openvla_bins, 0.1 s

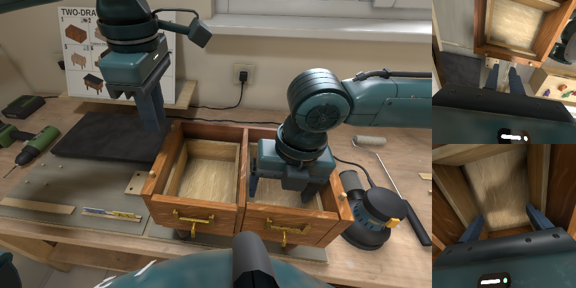R 122 96 392, 0 71 70, 99 9 -9, 90. L -104 -43 345, 0 70 71, -14 70 -70, 22. Base. Head 8 45. Camera 541, 0 -71 -71

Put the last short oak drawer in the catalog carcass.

128 124 124 128 128 128 186 118 138 135 128 128 128 52 128 128 128 128 128
